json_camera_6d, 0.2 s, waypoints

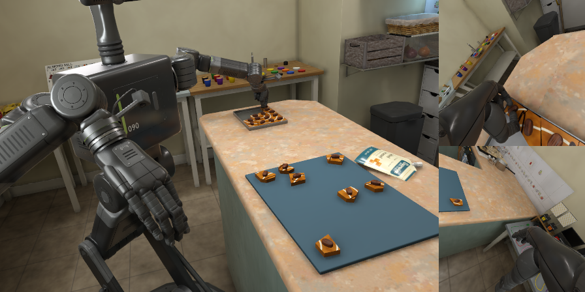R -104 118 548, 10 90 42, 79 18 -59, 96, tips 15 -12 123, 21 106 124, 4 106 125, -13 107 122, -28 104 102. L 222 -189 1622, 11 90 42, -31 43 -85, 6, tips 18 -31 107, 18 -59 108, 7 -45 63, -10 -43 56, -22 -41 51. Base. Camera 1458, -10 -90 -42
{"right": {"position": [-0.104, 0.118, 0.548], "rotation": [0.604, -0.392, 0.694, 0.790, 0.182, -0.585], "gripper": 0.096, "thumb": [0.015, -0.012, 0.123], "index": [0.021, 0.106, 0.124], "middle": [0.004, 0.106, 0.125], "ring": [-0.013, 0.107, 0.122], "little": [-0.028, 0.104, 0.102]}, "left": {"position": [0.222, -0.189, 1.622], "rotation": [0.944, 0.037, -0.328, -0.311, 0.431, -0.847], "gripper": 0.006, "thumb": [0.018, -0.031, 0.107], "index": [0.018, -0.059, 0.108], "middle": [0.007, -0.045, 0.063], "ring": [-0.010, -0.043, 0.056], "little": [-0.022, -0.041, 0.051]}, "base": [0.000, 0.000, 0.000]}

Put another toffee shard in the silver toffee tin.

{"right": {"position": [-0.104, 0.117, 0.548], "rotation": [0.604, -0.392, 0.694, 0.790, 0.182, -0.585], "gripper": 0.096, "thumb": [0.015, -0.012, 0.123], "index": [0.021, 0.106, 0.124], "middle": [0.004, 0.106, 0.125], "ring": [-0.013, 0.107, 0.122], "little": [-0.028, 0.104, 0.102]}, "left": {"position": [0.220, -0.197, 1.618], "rotation": [0.944, 0.037, -0.328, -0.311, 0.431, -0.847], "gripper": 0.013, "thumb": [0.018, -0.025, 0.108], "index": [0.017, -0.066, 0.108], "middle": [0.007, -0.044, 0.065], "ring": [-0.010, -0.042, 0.057], "little": [-0.021, -0.041, 0.052]}, "base": [0.000, 0.000, 0.000]}
